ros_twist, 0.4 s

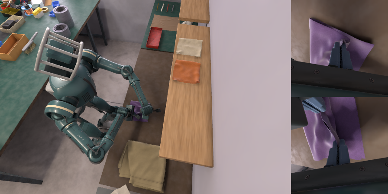R 423 -22 814, 21 40 -89, 0 -91 -41, 2. L 508 2 816, -11 36 -93, -1 -93 -36, 2. Base. Camera 598 -537 1929, -9 52 -85, 99 17 0

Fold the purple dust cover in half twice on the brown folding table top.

right_twist: {linear: {x: 0.000, y: -0.009, z: -0.007}, angular: {x: 0.00, y: 0.00, z: 0.00}}
right_gripper: {position: 0.004}
left_twist: {linear: {x: -0.001, y: -0.005, z: -0.005}, angular: {x: -0.04, y: 0.00, z: 0.01}}
left_gripper: {position: 0.000}
cmd_vel: {linear: {x: 0.000, y: 0.000}, angular: {z: 0.000}}
